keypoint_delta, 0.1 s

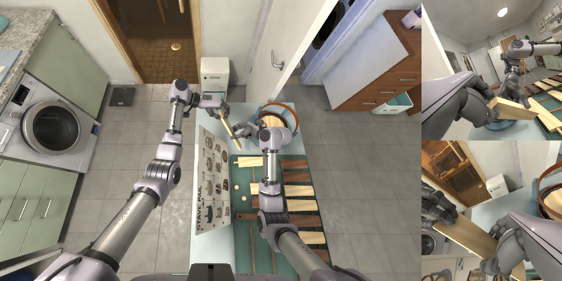R 113 684 304, -86 50 -12, 18 50 85, 50, tips 15 15 124, 23 80 126, 5 79 125, -12 43 56, -28 40 51. L 56 611 354, 52 83 -22, -86 49 -15, 9, tips 15 -35 124, 22 -60 125, 5 -60 125, -12 -41 57, -28 -39 52. Base. Head 0 69. Camera 856, 0 93 36, 100 0 0

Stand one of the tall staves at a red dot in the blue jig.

R511494502497494489502507511t500493500i501507500m500507500r500498505l500498503 L500499501508496500492505498t502484494i499510497m500509496r500499499l500499499 B500500500
